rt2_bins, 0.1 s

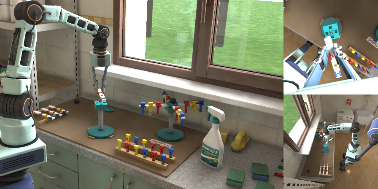R 465 95 1169, -1 1 -100, 93 -37 -1, 19. Base. Camera -347 -1251 1695, 59 74 -33, 79 -61 4

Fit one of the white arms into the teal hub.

0 129 126 119 128 128 127 255 128 128 128
